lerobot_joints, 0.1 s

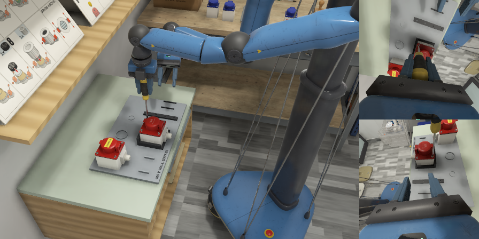R joints 46 -2 107 52 -108 93, 412 -315 163, 43 64 -64, 83 -55 0, 47. L joints -45 58 36 0 -94 100, 535 -242 229, 0 1 -100, -81 58 0, 30. Torso joints 845. Base. Camera 868 694 1025, -33 -64 -69, -89 46 -1
{"right_j1.pos": 45.5, "right_j2.pos": -2.4, "right_j3.pos": 106.5, "right_j4.pos": 52.2, "right_j5.pos": -108.0, "right_j6.pos": 93.5, "right_grip.pos": 51, "left_j1.pos": -45.3, "left_j2.pos": 57.7, "left_j3.pos": 36.4, "left_j4.pos": -0.3, "left_j5.pos": -94.2, "left_j6.pos": 99.6, "left_grip.pos": 32, "t1.pos": 845.0, "forward.pos": 0.0, "left.pos": 0.0, "turn_left.pos": 0.0}

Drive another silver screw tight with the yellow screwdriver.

{"right_j1.pos": 45.5, "right_j2.pos": -2.4, "right_j3.pos": 106.4, "right_j4.pos": 52.2, "right_j5.pos": -108.0, "right_j6.pos": 93.5, "right_grip.pos": 51, "left_j1.pos": -45.1, "left_j2.pos": 57.7, "left_j3.pos": 36.2, "left_j4.pos": 0.1, "left_j5.pos": -94.1, "left_j6.pos": 72.5, "left_grip.pos": 0, "t1.pos": 844.9, "forward.pos": -0.1, "left.pos": 0.1, "turn_left.pos": 0.0}
